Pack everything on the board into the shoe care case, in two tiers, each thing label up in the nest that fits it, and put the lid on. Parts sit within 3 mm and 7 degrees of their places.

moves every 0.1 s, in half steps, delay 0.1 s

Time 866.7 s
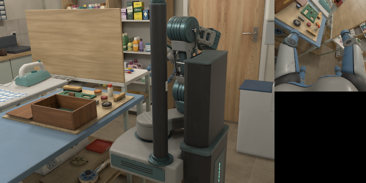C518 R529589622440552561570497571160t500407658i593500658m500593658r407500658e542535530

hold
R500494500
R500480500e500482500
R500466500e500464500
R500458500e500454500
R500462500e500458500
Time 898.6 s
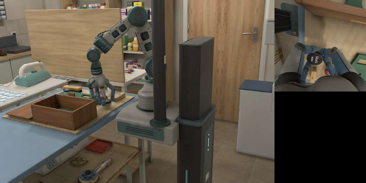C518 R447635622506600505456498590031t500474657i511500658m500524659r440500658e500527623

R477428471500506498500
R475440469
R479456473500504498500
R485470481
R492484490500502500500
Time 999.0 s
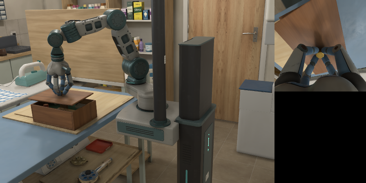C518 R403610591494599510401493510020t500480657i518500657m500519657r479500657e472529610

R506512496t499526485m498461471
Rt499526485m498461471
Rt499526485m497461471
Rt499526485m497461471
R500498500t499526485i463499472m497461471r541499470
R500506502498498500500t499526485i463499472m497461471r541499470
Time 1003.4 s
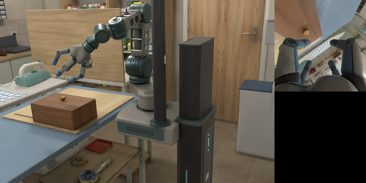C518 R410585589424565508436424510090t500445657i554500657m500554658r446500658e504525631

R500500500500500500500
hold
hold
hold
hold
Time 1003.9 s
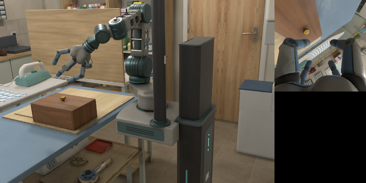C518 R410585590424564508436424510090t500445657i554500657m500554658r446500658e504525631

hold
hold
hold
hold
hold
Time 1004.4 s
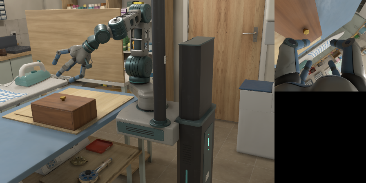C518 R410585590424565508436424510090t500445657i554500657m500554658r446500658e504525631

done
